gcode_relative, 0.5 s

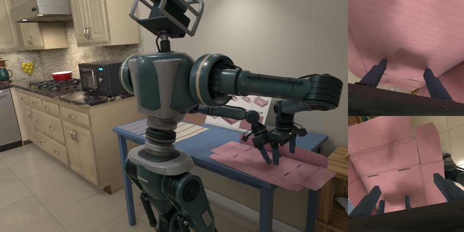R 331 -342 886, 9 -1 -100, -99 9 -9, 110. L 403 -262 825, -2 -54 -84, 100 -3 -1, 77. Base. Camera -672 -778 1374, 65 70 -28, 72 -69 -7

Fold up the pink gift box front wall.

T1 G91 G1 X-12.2 Y3.1 Z-6.2 A-0.1 B-1.8 C0.0 S110.0
T2 G91 G1 X11.4 Y-1.2 Z0.1 A0.0 B0.0 C-2.0 S70.2
